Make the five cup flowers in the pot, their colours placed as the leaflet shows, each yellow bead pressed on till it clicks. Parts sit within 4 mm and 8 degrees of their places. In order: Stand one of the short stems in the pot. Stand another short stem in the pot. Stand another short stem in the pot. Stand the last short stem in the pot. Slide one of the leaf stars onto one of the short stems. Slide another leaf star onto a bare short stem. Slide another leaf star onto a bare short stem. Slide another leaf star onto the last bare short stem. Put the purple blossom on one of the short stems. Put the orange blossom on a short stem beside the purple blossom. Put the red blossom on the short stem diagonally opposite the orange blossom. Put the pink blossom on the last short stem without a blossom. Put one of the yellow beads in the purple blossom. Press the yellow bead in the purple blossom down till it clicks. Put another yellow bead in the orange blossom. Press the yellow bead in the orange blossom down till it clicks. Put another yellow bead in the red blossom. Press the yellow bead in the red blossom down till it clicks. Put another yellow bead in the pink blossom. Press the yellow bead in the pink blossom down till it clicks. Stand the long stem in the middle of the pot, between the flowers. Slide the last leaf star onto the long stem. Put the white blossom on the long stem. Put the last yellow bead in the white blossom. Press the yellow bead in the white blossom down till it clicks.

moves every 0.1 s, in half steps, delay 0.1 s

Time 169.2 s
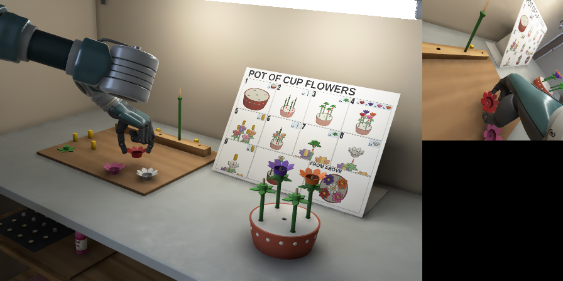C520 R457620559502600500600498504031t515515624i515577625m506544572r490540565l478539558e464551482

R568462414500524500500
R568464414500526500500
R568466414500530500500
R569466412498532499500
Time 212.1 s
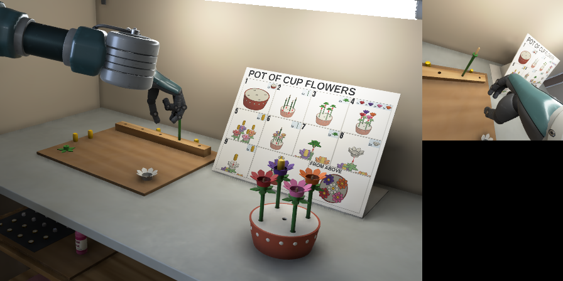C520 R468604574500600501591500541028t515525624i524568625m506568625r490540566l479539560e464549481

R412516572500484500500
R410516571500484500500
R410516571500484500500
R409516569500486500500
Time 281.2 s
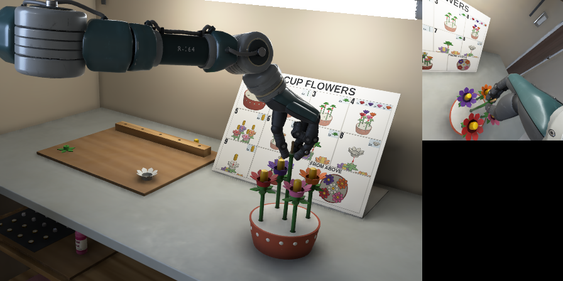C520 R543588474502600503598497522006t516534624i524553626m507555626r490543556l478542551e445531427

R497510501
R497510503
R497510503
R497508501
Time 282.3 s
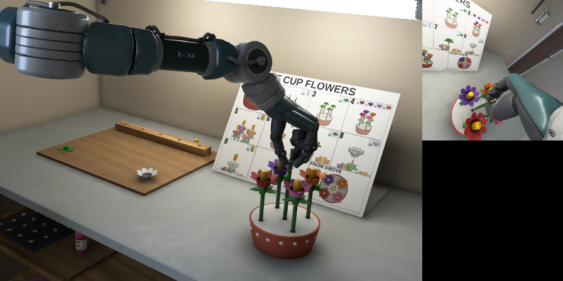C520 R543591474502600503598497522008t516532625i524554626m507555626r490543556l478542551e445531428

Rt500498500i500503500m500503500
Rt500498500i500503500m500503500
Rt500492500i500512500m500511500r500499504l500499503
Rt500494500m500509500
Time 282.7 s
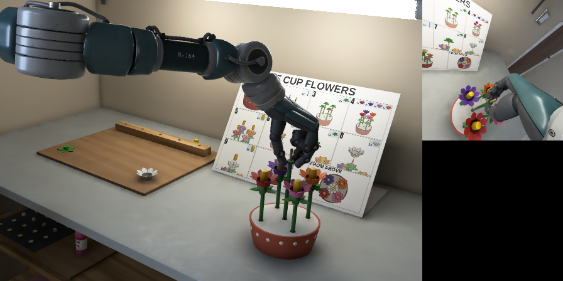C520 R543591474502600503598497522016t516529625i524559626m507560626r490543556l478542551e445531428

Rt500497500i500508500r500498507l501498506
Rt500501500m499502500l500499503
Rm499500499r500500504
Rr500500502l500500502
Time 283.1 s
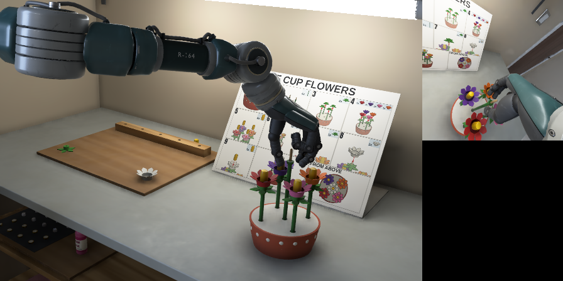C520 R543591474502600503598497522026t516526625i524567626m506567626r490541563l478540556e445531428

R497494501r500500502
R497484501
R496472500r500500502l500500502
R496460500r500499501
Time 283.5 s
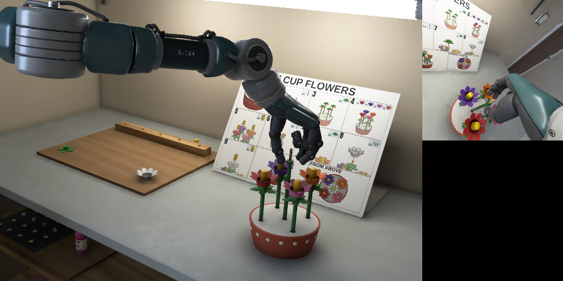C520 R543589474502600503598497522025t516527625i524567626m506567625r490541565l478540558e445531428

R493456512m500501500
R488460534l501500501
R478474560500498500500
R468490582e516500519
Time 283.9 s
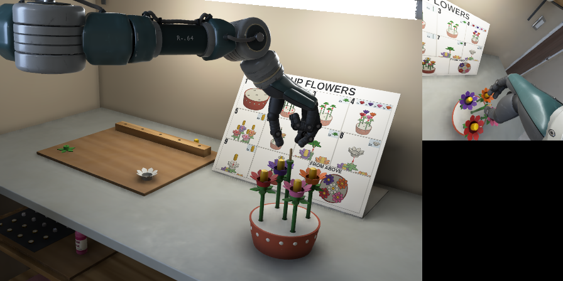C520 R541581480502600503597497522026t516527625i524567626m506567625r490540566l479540560e445529428

R456504597500496500500e520504522
R450512601500496500500e521504525
R445518597498496499500
R442520594500496500500
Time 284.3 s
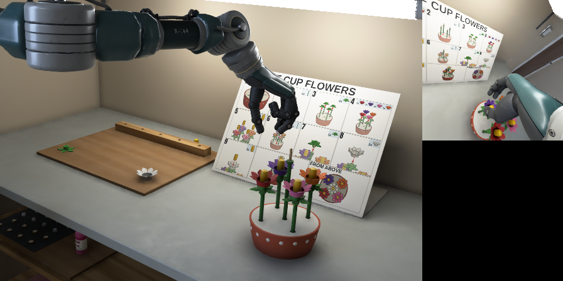C520 R533582498502600503597497524026t516527625i524567626m506567625r490540566l479540560e448529431

R436520592499494502500
R433520588499494502500
R432522586500494500500
R429522582500494500500
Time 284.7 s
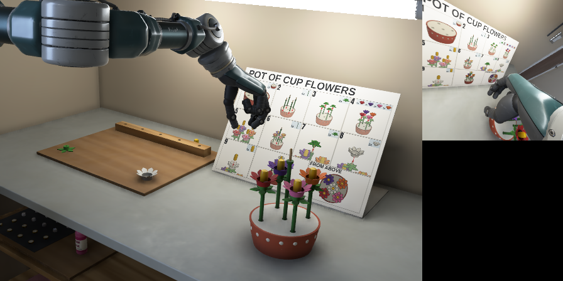C520 R519587519502600503596497529026t516527625i524567626m506568625r490540566l479540560e453528438

R424522579500494500500e521508535
R422522578499494502500e523512541
R421522575499494502500
R419520575500494500500
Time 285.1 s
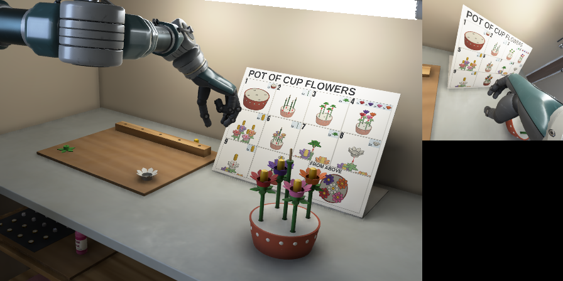C520 R503592535501600502595498533026t516527625i524567626m506568625r490540566l479540560e457530446

R416524571498494499500
R415522569500492500500
R414522566499492502500
R413522564499494502500
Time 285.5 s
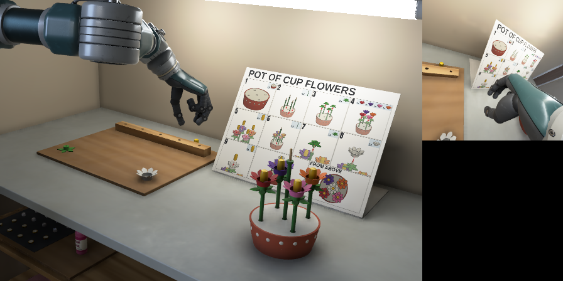C520 R486597550501600502593498537026t516527625i524567626m506568625r490540566l479540560e462532457

R410522565500494500500
R409522562500494500500
R408520560500494500500
R407520555498494499500e510512583
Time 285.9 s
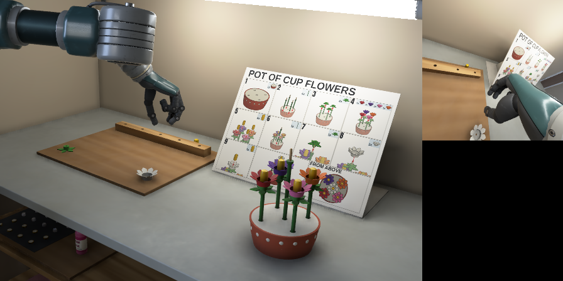C520 R467602563501600502591499541026t516527625i524567626m506568625r490540566l479540560e465535473

R406522553498494499500
R404520552500494500500
R401522549499494502500
R400522546499494502500
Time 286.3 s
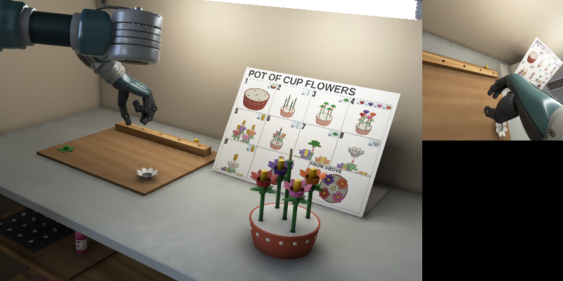C520 R450606573501600501590499544026t516527625i524567626m506568625r490540566l479540560e466537487

R399522542500494500500
R397522537500494500500e478520588
R395522531499494502500
R393522529
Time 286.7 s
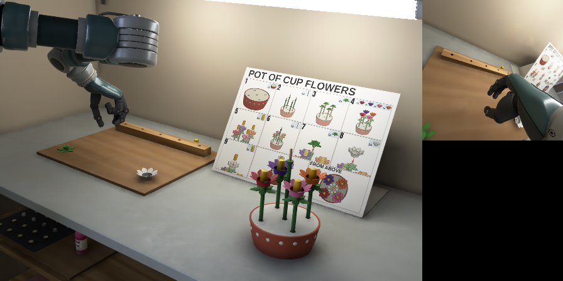C520 R427611582500600501587500549026t516527625i524567626m506568625r490540566l479540560e460544511

R395526523500496500500
R397526519500496500500e454532579
R408528513500496500500e453528568
R424532508
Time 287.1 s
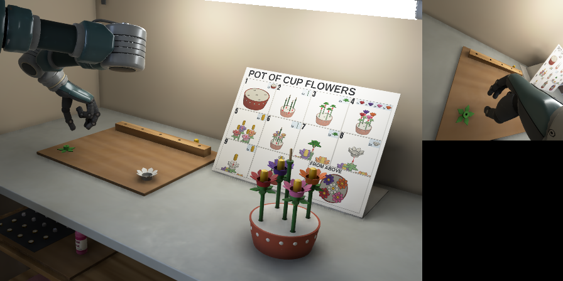C520 R406617587500600500586500551026t516527625i524567626m506568625r490540566l479540560e451551528

R448532502500498500500
R470526500
R488516498
hold
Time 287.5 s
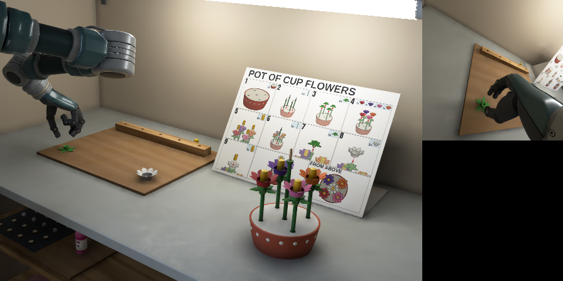C520 R399623587500600500586500552026t516527625i524567626m506568625r490540566l479540560e446555532

hold
R496500499
hold
R498506499
R501516498
R501526498
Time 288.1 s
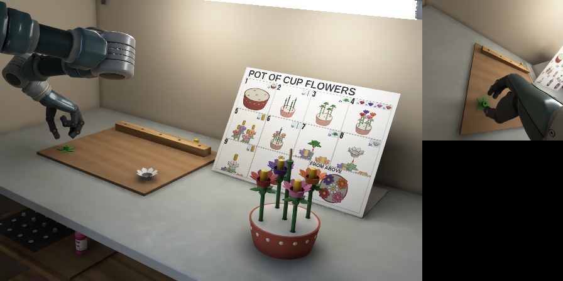C520 R399623587500600500586500552026t516527625i524567626m506568625r490540566l479540560e446556532

R499532497
R499530497
R496522499
R498510499
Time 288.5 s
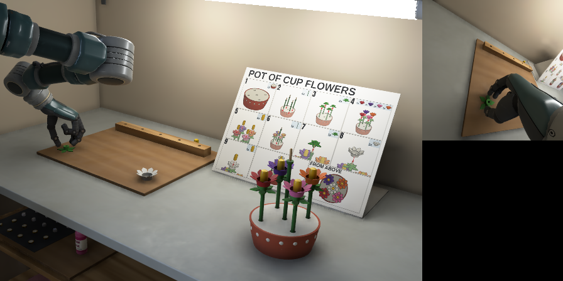C520 R399630587500600500586500552026t516527625i524567626m506568625r490540566l479540560e445559532

R498504499
hold
hold
Rt499505500i500493499m500495500
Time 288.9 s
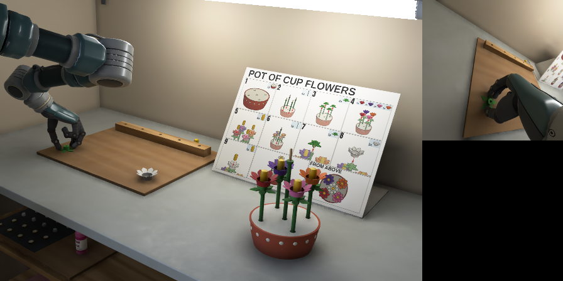C520 R399631587500600500586500552026t516527625i524567626m506568625r490540566l479540560e445559532

hold
Rt500505500
Rt500505500i500495500m500495500
Rt500505500m500495500
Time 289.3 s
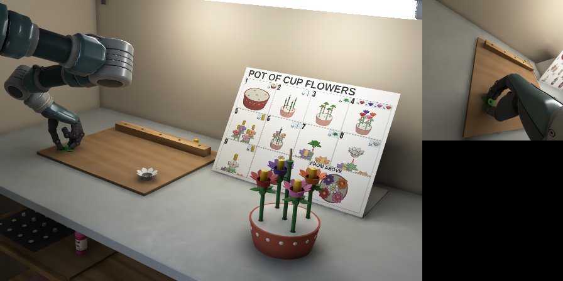C520 R399631587500600500586500552014t515532625i524559625m506562625r490540566l479540560e445559532

Rt500505500i500496500
Rt500500499i499495500m500495500
Rt500503499i499499500m500499500
Rt501507498i499498499m500498499r500500499l500500499
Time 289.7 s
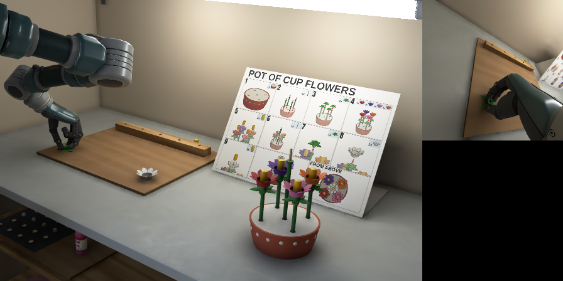C520 R399631587500600500586500552009t515533625i524556626m506557626r490540566l479540560e445559532

Rt501513497i499498498m500498498r500500497l500500497
Rt501511497i499496498
Rm500496498r500500497
Rt501506498r500500497l501501498
Rt500505499m500497499l501501498
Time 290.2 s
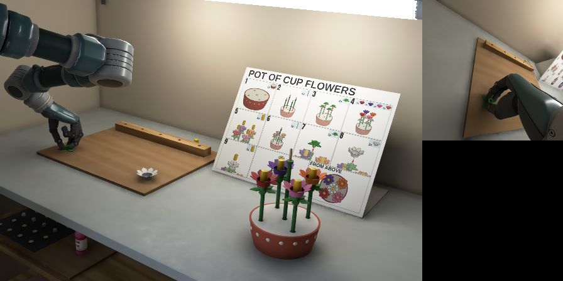C520 R399631587500600500586500552007t515536624i524558625m506559625r490540562l479540556e445559532

Rr500500497l500500498
Ri499496499r500501498l500500498
hold
R500500496e501494503
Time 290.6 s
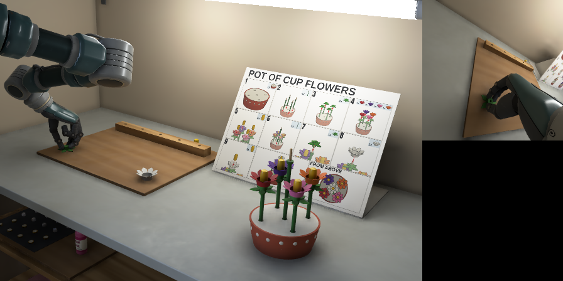C520 R399631587500600500586500552008t515535625i524558625m506558625r490540559l479540554e445559532

Rr500501499
hold
hold
R501486498
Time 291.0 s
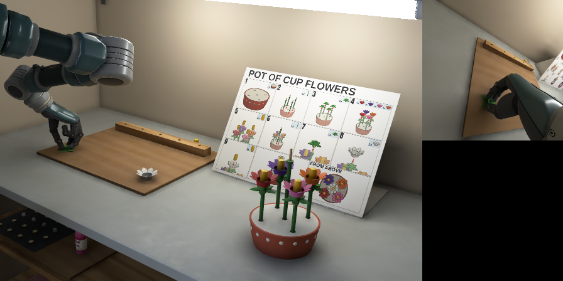C520 R399631587500600500586500552008t515535625i524558625m506559625r490541559l479540554e445559532

R510472497
R537456497
R567452491
R591452485e555450431
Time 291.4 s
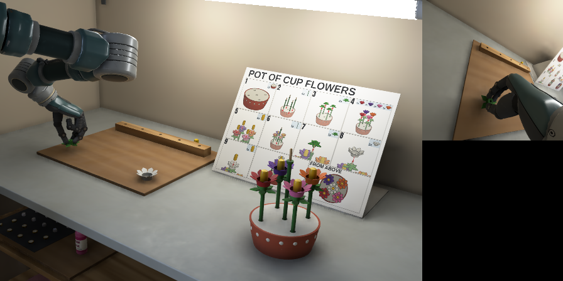C520 R407624586500600500586500552008t514535625i523557625m506558625r490541559l479540554e451554526

R602460478e553452419
R603464474e550454410
R603466470
R600466465
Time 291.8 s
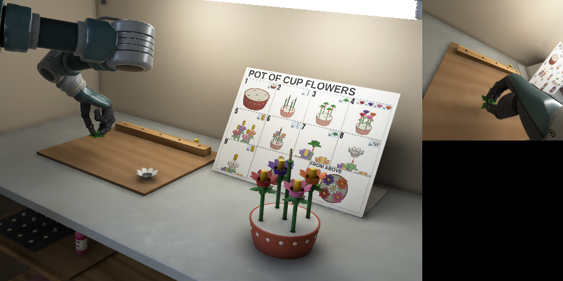C520 R429616581500600500586500552008t514535625i523557625m506558625r490541559l479540554e461544508

R600466460
R600466456
R599468451
R596468448
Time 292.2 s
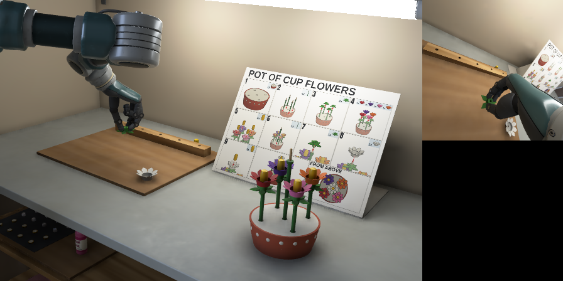C520 R450609572500600500586500552008t514535625i523557625m506558625r490541559l479540554e465538487

R593468445
R592466442t501507498r499501499
R591466438t501506498i500497499
R587466436
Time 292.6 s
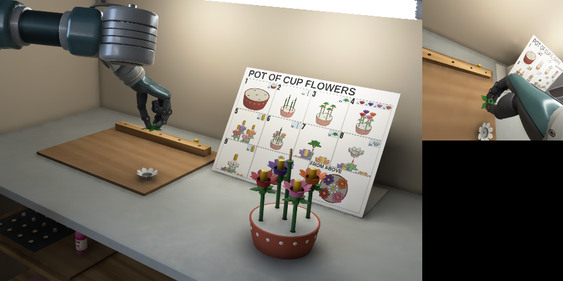C520 R470603560500600500586500552008t514535625i524557625m506558625r490542558l479540553e464534467

R586466434
R586466434
R585466431e477494430
R582468428t501507498m500496498l500501499e475498435
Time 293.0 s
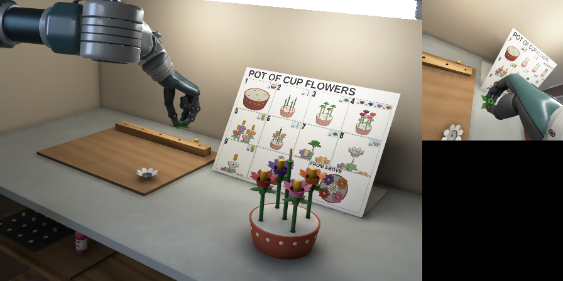C520 R489596547500600500586500552008t515535624i524557625m506558625r490542558l479540553e460531452

R580468427t501508498i499496499e474498443
R579466425t501509498r500501499l500501498e475492452
R577466424r500501498e477496458
R574466421e478500462
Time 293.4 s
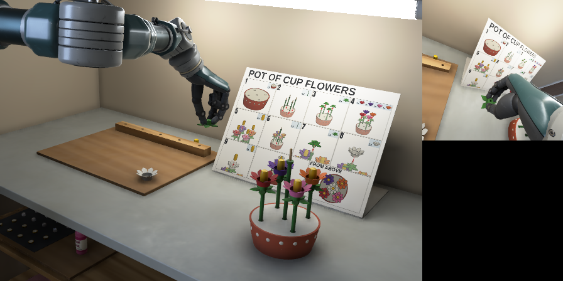C520 R506589531500600500586500552007t515536625i524557626m506558625r490543557l478542552e454530441

R572466420
R571468418
R568468414
R565468411
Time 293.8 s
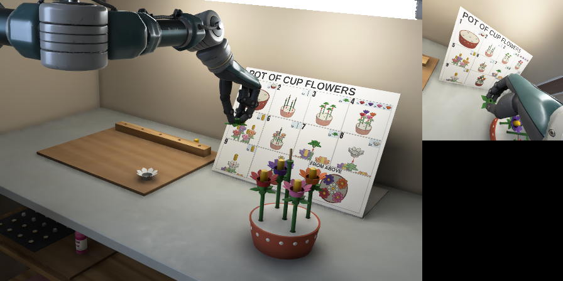C520 R520584516500600501586500551007t515536625i524557626m506558625r490543556l478542551e451529435

R561468410
R556470408e493510489
R552470404
R547474402
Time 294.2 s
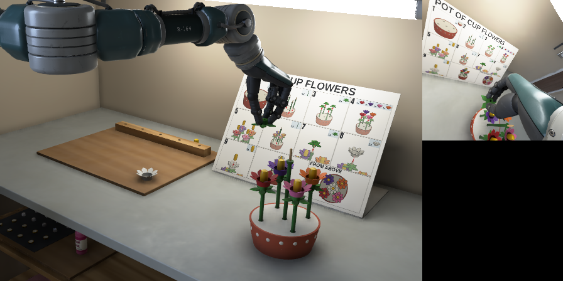C520 R534577495500600501586499551007t515536625i524557626m506558625r490543556l478542551e447530430

R542480405
R534490414
R524502430
R512510455
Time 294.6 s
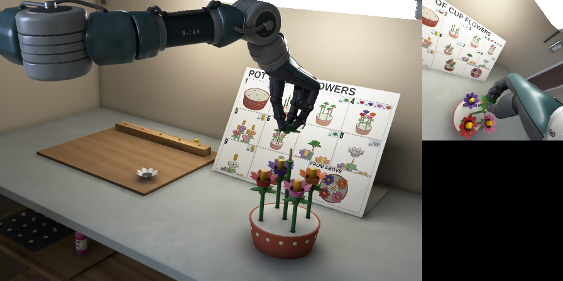C520 R542575476500600501586499551007t515536625i524557626m506558625r490543556l478542551e446531428

R504514478
R500510496
hold
hold
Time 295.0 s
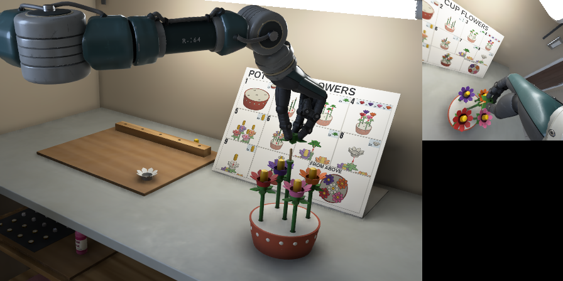C520 R543577473500600500586499551007t515536625i524557626m506558625r490543556l478542551e446532428

R497498501499498502500
hold
R497500501500500500500
hold
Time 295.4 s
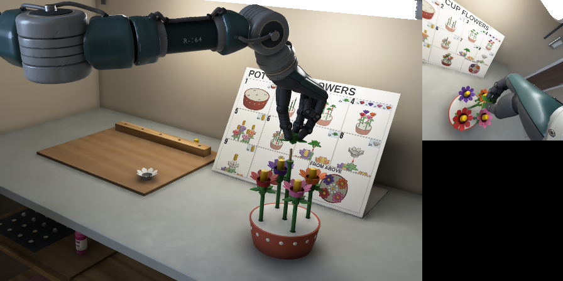C520 R543577473500600500585500552007t515536625i524557626m506558625r490543556l478542551e446532429

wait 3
R497498503
R496498505
hold
R497498503
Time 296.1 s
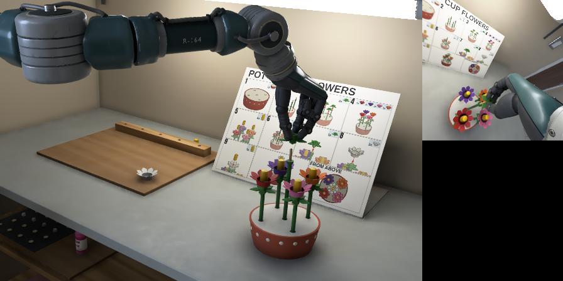C520 R543577474500600500586500552007t515536625i524557626m506558625r490543556l478542551e446532428

hold
R497498501
R497500501
R497504501502502501500
R497508503
R497508503504504501500
